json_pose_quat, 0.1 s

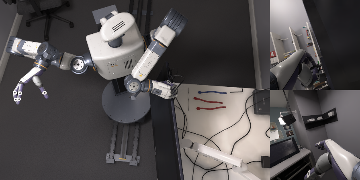R 285 -437 1352, 87 -15 -46, 3 -94 35, 96, tips 15 -12 123, 21 106 124, 4 106 125, -13 107 122, -28 104 102. L 396 195 1237, -31 85 -43, -93 -36 -4, 1, tips 19 -34 106, 19 -55 108, 6 -45 63, -10 -43 55, -22 -42 50. Base. Camera 808 -92 2354, -38 8 -92, 32 95 -5
{"right": {"position": [0.285, -0.437, 1.352], "rotation": [0.147, 0.849, 0.102, 0.496], "gripper": 0.096, "thumb": [0.015, -0.012, 0.123], "index": [0.021, 0.106, 0.124], "middle": [0.004, 0.106, 0.125], "ring": [-0.013, 0.107, 0.122], "little": [-0.028, 0.104, 0.102]}, "left": {"position": [0.396, 0.195, 1.237], "rotation": [0.315, -0.702, 0.468, 0.434], "gripper": 0.001, "thumb": [0.019, -0.034, 0.106], "index": [0.019, -0.055, 0.108], "middle": [0.006, -0.045, 0.063], "ring": [-0.010, -0.043, 0.055], "little": [-0.022, -0.042, 0.050]}, "base": [0.000, 0.000, 0.000]}

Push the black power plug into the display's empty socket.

{"right": {"position": [0.284, -0.437, 1.352]}, "left": {"position": [0.397, 0.193, 1.237], "gripper": 0.000, "thumb": [0.020, -0.046, 0.100], "index": [0.021, -0.043, 0.101], "middle": [0.006, -0.045, 0.062], "ring": [-0.011, -0.043, 0.055], "little": [-0.022, -0.042, 0.051]}}
